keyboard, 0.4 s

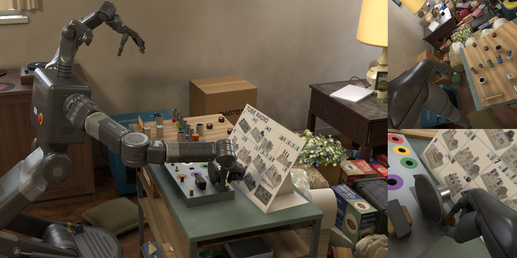R 130 942 1686, -15 98 10, 58 0 82, 12, tips 15 27 125, 16 63 126, 7 45 70, -10 42 62, -22 41 56. L -290 602 2330, 0 100 0, -88 0 -47, 96, tips 15 12 123, 21 -106 124, 4 -106 125, -13 -107 122, -28 -104 102. Base. Camera 1006, 0 39 92, 100 -1 0

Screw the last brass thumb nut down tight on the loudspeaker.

R> thumb -13 1 1 index 12 0 0
